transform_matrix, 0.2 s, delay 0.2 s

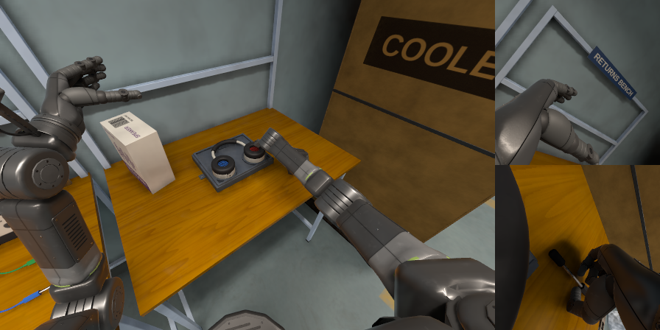R 576 -347 -2, -34 -25 -91, 52 -85 4, 9, tips 17 30 106, 18 65 107, 6 44 74, -10 41 66, -22 39 60. L 514 150 436, 66 -75 -1, -72 -62 -31, 96, tips 15 12 123, 21 -106 124, 4 -106 125, -13 -107 122, -28 -104 102. Base. Camera 79 -18 577, 70 -16 -70, -22 -98 0
right matrix: 0.782 0.521 -0.343 0.576 0.458 -0.853 -0.250 -0.347 -0.423 0.038 -0.906 -0.002; gripper: 0.009; thumb: 0.017 0.030 0.106; index: 0.018 0.065 0.107; middle: 0.006 0.044 0.074; ring: -0.010 0.041 0.066; little: -0.022 0.039 0.060
left matrix: -0.224 -0.719 0.658 0.514 -0.210 -0.623 -0.753 0.150 0.952 -0.307 -0.012 0.436; gripper: 0.096; thumb: 0.015 0.012 0.123; index: 0.021 -0.106 0.124; middle: 0.004 -0.106 0.125; ring: -0.013 -0.107 0.122; little: -0.028 -0.104 0.102
base: 0.000 0.000 0.000

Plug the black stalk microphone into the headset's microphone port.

right matrix: 0.782 0.520 -0.344 0.576 0.457 -0.853 -0.251 -0.347 -0.424 0.039 -0.905 -0.003; gripper: 0.002; thumb: 0.018 0.034 0.106; index: 0.018 0.058 0.107; little: -0.021 0.039 0.059
